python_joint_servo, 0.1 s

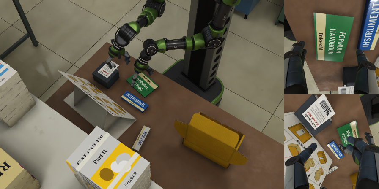R joints -20 12 102 -24 -83 -144, 565 -92 200, -1 0 -100, -94 33 1, 78, tips 0 -48 146, 12 47 147, -12 47 147. L joints -34 1 94 -23 -62 -142, 479 1 70, 0 0 -100, 100 -1 0, 126, tips 0 75 146, 12 -74 147, -12 -74 147. Torso joints 734. Base. Camera 1217 864 1730, -34 -40 -85, -73 68 -3
right.servo_j([-0.351, 0.215, 1.782, -0.425, -1.441, -2.522])
right.gripper.move(0.078)
right.move_thumb(0.000, -0.048, 0.146)
right.move_index(0.012, 0.047, 0.147)
right.move_middle(-0.012, 0.047, 0.147)
left.servo_j([-0.591, 0.026, 1.632, -0.409, -1.077, -2.477])
left.gripper.move(0.126)
left.move_thumb(0.000, 0.075, 0.146)
left.move_index(0.012, -0.074, 0.147)
left.move_middle(-0.012, -0.074, 0.147)
torso.move(0.734)
base.move(0.000, 0.000, 0.000)

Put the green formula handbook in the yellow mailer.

left.servo_j([-0.584, 0.040, 1.551, -0.421, -1.014, -2.452])
